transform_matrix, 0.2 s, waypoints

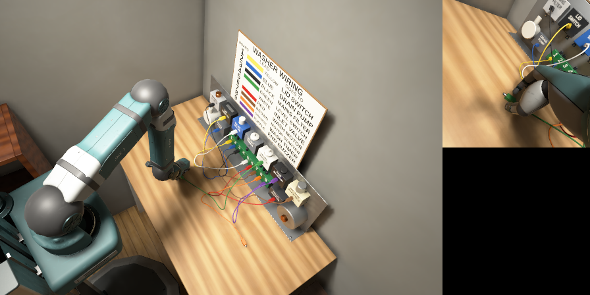R 491 136 19, -1 7 -100, 99 17 0, 14, tips 15 26 124, 15 67 126, 6 43 74. Base. Camera 110 -425 1134, 44 40 -80, 73 -68 7
matrix: -0.170 0.985 -0.012 0.491 0.983 0.171 0.069 0.136 0.070 0.000 -0.998 0.019; gripper: 0.014; thumb: 0.015 0.026 0.124; index: 0.015 0.067 0.126; middle: 0.006 0.043 0.074
base: 0.000 0.000 0.000

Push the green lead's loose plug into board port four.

matrix: -0.168 0.986 -0.014 0.491 0.983 0.169 0.069 0.136 0.070 -0.002 -0.998 0.018; index: 0.015 0.068 0.126
base: 0.000 0.000 -0.001
